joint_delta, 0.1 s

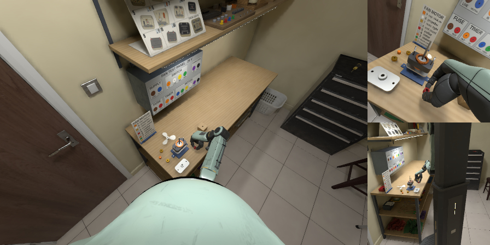R joints 19 18 74 38 -88 -68, 583 -35 74, -13 10 -99, 61 79 0, 2, tips 20 42 148, 22 73 150, 8 53 81, -13 49 72. Torso joints 783. Base. Head 5 52. Camera 105 6 956, 61 5 -79, 9 -100 0

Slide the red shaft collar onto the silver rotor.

R482495592500439570498t501509498i501491497m500500497r500501497 B500500500 E501500
